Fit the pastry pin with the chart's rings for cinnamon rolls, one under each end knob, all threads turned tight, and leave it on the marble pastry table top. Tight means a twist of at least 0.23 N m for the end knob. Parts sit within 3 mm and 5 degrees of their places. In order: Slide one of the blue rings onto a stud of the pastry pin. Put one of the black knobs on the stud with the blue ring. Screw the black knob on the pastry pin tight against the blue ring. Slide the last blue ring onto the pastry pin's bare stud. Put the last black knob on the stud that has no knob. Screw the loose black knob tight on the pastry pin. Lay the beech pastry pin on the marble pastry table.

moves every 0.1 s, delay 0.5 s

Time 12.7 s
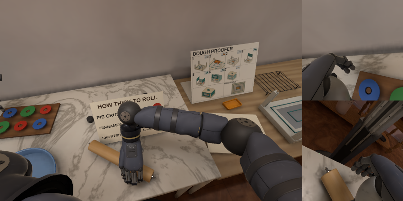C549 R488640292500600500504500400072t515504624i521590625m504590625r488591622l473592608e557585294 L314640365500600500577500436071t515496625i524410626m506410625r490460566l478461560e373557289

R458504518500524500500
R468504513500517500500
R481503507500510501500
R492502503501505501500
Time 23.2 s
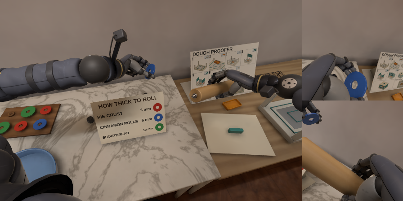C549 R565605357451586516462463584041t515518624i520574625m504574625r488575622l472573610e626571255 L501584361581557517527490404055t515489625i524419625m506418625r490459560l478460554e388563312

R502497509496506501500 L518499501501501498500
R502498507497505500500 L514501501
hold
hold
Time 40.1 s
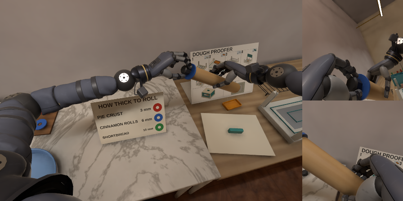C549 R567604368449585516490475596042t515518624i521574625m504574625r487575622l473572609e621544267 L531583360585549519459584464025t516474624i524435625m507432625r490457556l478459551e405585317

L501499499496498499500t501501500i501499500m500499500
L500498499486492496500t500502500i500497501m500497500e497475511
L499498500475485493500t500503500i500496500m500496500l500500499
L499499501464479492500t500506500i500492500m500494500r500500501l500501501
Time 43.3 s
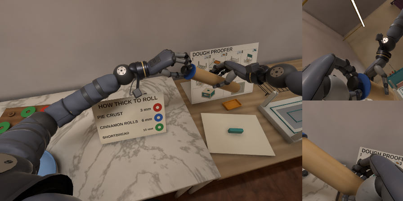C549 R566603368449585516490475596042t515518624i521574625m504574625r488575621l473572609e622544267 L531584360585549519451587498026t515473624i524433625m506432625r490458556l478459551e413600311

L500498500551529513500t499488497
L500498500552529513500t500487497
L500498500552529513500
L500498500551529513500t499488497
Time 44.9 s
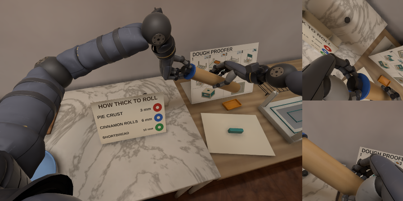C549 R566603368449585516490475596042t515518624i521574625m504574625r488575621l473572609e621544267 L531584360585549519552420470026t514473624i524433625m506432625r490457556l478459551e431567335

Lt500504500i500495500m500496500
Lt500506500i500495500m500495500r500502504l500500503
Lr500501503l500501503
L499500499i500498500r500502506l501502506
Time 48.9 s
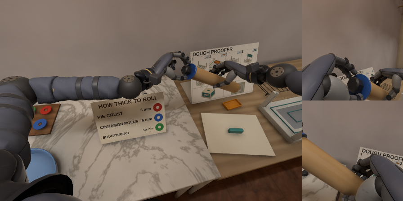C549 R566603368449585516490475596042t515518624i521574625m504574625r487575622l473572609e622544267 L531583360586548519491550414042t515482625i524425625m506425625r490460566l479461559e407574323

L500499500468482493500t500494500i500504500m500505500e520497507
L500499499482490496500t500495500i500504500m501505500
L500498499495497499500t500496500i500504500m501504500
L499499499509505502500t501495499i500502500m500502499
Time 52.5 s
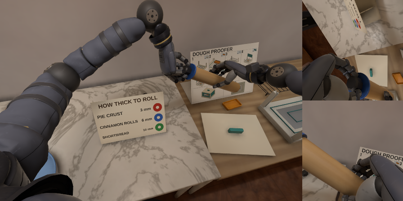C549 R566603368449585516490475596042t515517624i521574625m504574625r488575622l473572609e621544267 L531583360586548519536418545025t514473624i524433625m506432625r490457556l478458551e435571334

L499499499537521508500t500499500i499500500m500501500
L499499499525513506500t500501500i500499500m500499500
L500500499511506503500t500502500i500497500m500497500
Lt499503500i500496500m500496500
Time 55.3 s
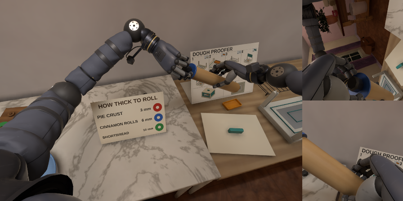C549 R566603368449585516490475596042t515517624i521574625m505574625r488575622l473572609e621544267 L532583360585549520474506596042t515482624i524425625m506425625r490459566l478461559e432585329

L500499498458475489500
L500499497469481491500
L501499498477486494500
L502498498480488495500
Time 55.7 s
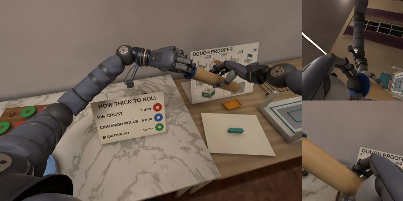C549 R566603368449585516490475596042t515517624i521574625m505574625r488575622l473572609e621544267 L531584360585550519448570549042t515482624i524425625m506425625r490459566l478461559e424598318

L501497499481489494500e479447523
L499497500477487493500e487450521
L499499500471483493500
L499501500466480493500
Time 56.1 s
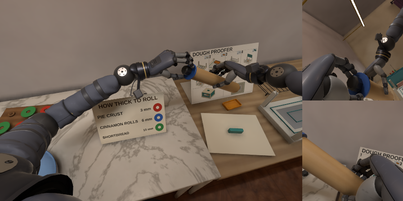C549 R566603368449585516490475596042t515517624i521574625m505574625r488575622l473572609e622544267 L532584360585549520453587486042t515482624i524425625m506425625r490459566l478461559e413601311

L499501500461477492500
L500501500455474490500e518489515
L500501500452473489500
L500500500451472489500
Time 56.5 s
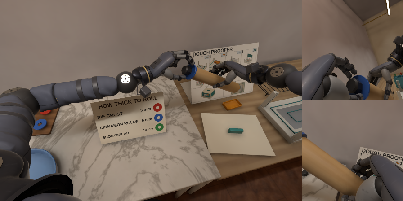C549 R566603368449585516490475596042t515517624i521574625m505574625r488575622l473572609e622544267 L532583359586548519466580451042t515482624i524425625m506425625r490459566l478461559e405582319

L501499500450472489500e533496516
L501498499450472489500t500498500i500501500m500502500
L501499500457475490500t500495500i500505500m500505500
L501499499466481492500t500495500m500505500e522499507
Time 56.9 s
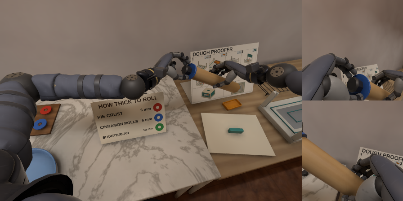C549 R566603368449585516490475596042t515517624i521574625m505574625r488575622l473572609e622544267 L532583360585548520500538407042t515482624i524425625m506425625r490459566l478461559e409573325

L500499499480489495500t500495500i500505500m500505500
Lt500496500i500505500m500505500
L499500499506503502500t500495499i500502500m500503499
L499500499517510504500t501484496i499506498m500507497r500500498l501500498
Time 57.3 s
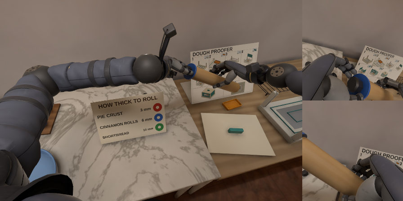C549 R566603368449585516490475596042t515517624i521574625m505574625r488575622l473572609e621544267 L532583360585549520539466414040t515481624i524425625m506426625r490459566l478461559e422571331

L500500500530518507500t502475492i499510497m499512495r500500497
L499500500542524510500t501479493m499511496r500500497l501500497e473499491
L499499499548527511500t501480494i499510498m500512496r500500497
L499499498549528511500t500482495i499509498r500500497l500500498
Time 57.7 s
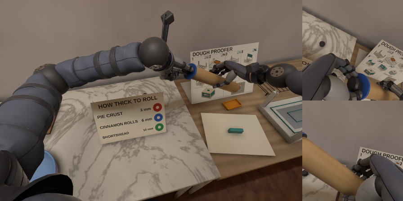C549 R566603368449585516490475596041t515517624i521574625m505574625r488575622l473572609e621544267 L532583360585549520547445431029t515475625i524432625m506432626r490459566l478461559e428571333

L499500498549528511500t500484495i499508498m500511496r500500497l500500498e470504484
L499500499549528511500t499486496i499506498m500509497r500500497l500500498
L499500499547526511500t499488497i499505499m500507498l500499498
L500500499543524510500t499490497i499504499m500506498r500499497l500499498
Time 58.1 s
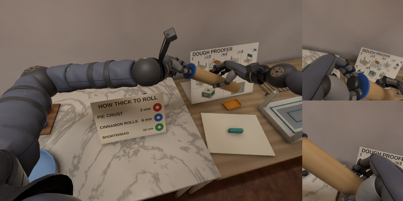C549 R566603368449584516490475596041t516517624i521574625m505574625r488574622l473572609e621544267 L532583360585549520527491404024t516472624i524434625m506432625r490459563l479460556e421571331

L500500499538522508500t499491498i499503499m500507498l500499498
L500501499532519507500
L499502500527515507500r499499499l500499499e515557476
L498502501524513507500e520547481
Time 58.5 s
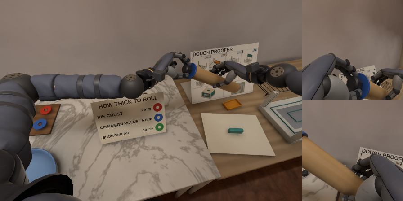C549 R566603368449585516490475596041t516517624i521574625m505574625r488575622l473572609e622544267 L532583360585549520484559421024t516472624i524434625m506432625r490460559l479460554e408573325

L499500500527516506500r500499499e523533489
L500499500536522508500t499491498m500506498r500499499
L500499499545526510500t499490498
L500499500549528511500
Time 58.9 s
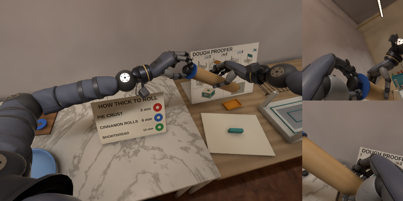C549 R567603368449585516490475596042t515517624i521574625m505574625r488575622l473572609e622544267 L532583359585549519458585469025t516473624i524434625m507432625r490459557l478459552e406585317

L500499500549529512500
L500499499549529512500
R500498499 L500499499549529512500
L500498499550529513500
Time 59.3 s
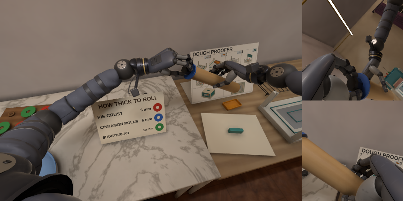C549 R567603368449585517490475596042t516517624i521574625m505574625r488575622l473572609e622544267 L532584360585549520447582523025t516473624i524434625m507432625r490457556l478458551e416600313

L500498499549528513500t498492498i500502500
L500499500549528512500t498493498m500505498
L500499500549528512500t498494499i500501500m500504499
L500498499549528512500
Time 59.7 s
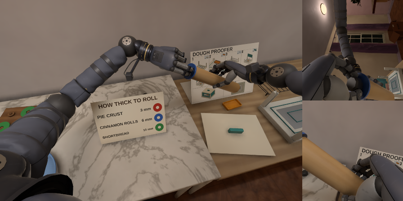C549 R566603368449585516490475596042t515517624i521574625m505574625r488575622l473572609e621544267 L532584360585548520462532587025t516473624i524434625m507432625r490457556l478458551e426593323

L500498499548528512500r500500501
L500499499548528512500t499493498m500505498
L500499499549528512500
L500499499549528512500t499494498
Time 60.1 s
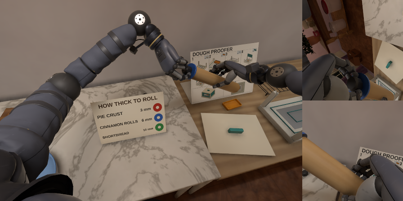C549 R566603368449585516490475596042t515517624i521574625m505574625r488575622l473572609e621544267 L532584360585548520502459591026t515474624i524434625m507432625r490457556l478458551e433579332

L500499499546526511500t499496499m500503499
L500499499537521509500t500499500i500501500m500501500
L500499499527515507500t500501500i500499500m500499500
L499499499514508503500t500502500i500497500m500497500
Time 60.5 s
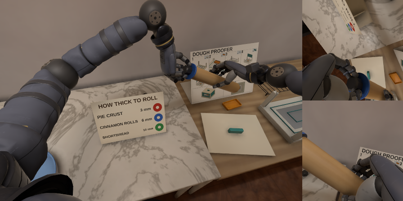C549 R566603368449585516490475596042t515517624i521574625m505574625r488575622l473572609e621544267 L532583360585548520541415533026t515473624i524433625m507432625r490457557l478458551e434569335

Lt499503500i500496500m500496500
L500500500499499500500t500505500i500494500m500495500r500500501l500500501
L500500500499499500500t500505500i500495500m500496500r500500503l501502503
Lt500504500i500496500r500500504l501503503
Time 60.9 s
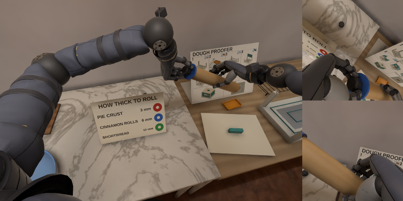C549 R566603368449585516490475596042t515517624i521574625m505574625r488575622l473572609e622544267 L532583360585549520553423464027t515475624i524433625m507432625r490457557l478458551e430564335

Lr500502506l500501502
L499499499497498499500r500502505l500500502
L499499499487492497500l500499504
L500500500474486494500r500500502
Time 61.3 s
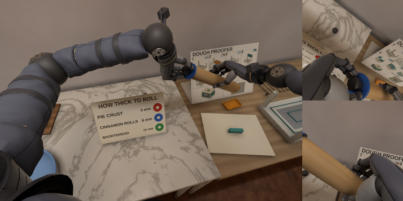C549 R566603368449585516490475596042t515517624i521574625m505574625r488575622l473572609e622544267 L532583360585549520552427456036t515479624i524428625m507427625r490457557l478458552e429564335

L500500500462479491500l500500502
L499500500454474489500r500500501l500500501
L499500499451472489500
L499501500451472488500
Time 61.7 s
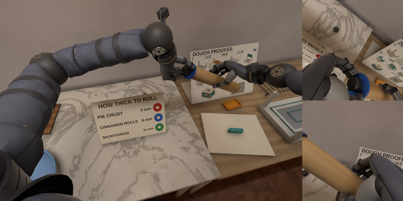C549 R566603368449585516490475596042t515517624i521574625m505574625r488575622l473572609e622544267 L532583360585549520553422465041t515481624i524425625m507425625r490460564l478460556e430564335

L499501499451472488500l501501501
L499500499451471488500
L500500499451471488500
L499500499451472488500
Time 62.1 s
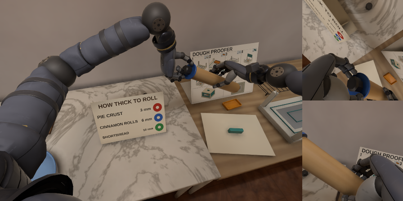C549 R566603368449585516490475596042t515517624i521574625m505574625r488575622l473572609e621544267 L532583360585549520543414526041t515481624i524425625m507425625r490459566l478460558e433566335

L499500499451472488500
L499500498451472488500
L500500498451471488500
L500500498451471488500
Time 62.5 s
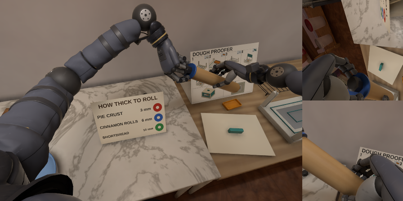C549 R566603368449585516490475596042t515517624i521574625m505574625r488575622l473572609e621544267 L532583360585549520505455589041t515482624i524425625m507425625r490460566l479461559e434574333

L500500498452471488500
L500499497452471488500
L500499497453472488500
L500499498455474488500
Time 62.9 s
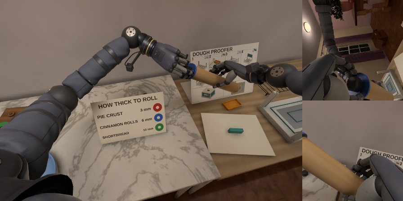C549 R566603368449585516490475596042t515517624i521574625m505574625r488575622l473572609e621544267 L532584360585550519464527589042t515482624i524425625m507425625r490460566l479461559e429587327

L501499498463478491500
L501498498471483493500
L500497499475485493500
L500498500473483492500e490459517
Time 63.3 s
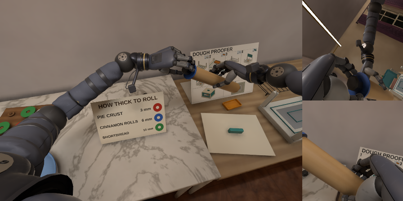C549 R566603368449585516490475596042t515517624i521574625m505574625r488575622l473572609e621544267 L532584360585550519447580527042t515482624i524425625m507425625r490460566l479461559e419599316

L499498501464478491500
L499500501456475490500
L500501500452473490500
L501501499451472490500e526494517
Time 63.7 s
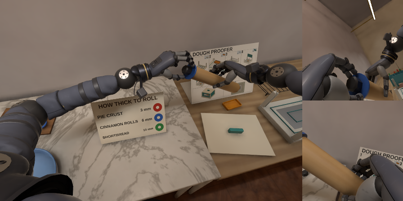C549 R567603368449585516490475596042t515517624i521574625m505574625r488575622l473572609e622544267 L532583359585549518458585468042t515482624i524425625m507425625r490460566l479461559e408591315

L500500500451471490500
Rm500487496r501493498l500498499 L500499500453472490500t500495500i500505500m500505500
L501499499460477491500e530500512
L501498499471483493500t500495500i500505500m500505500
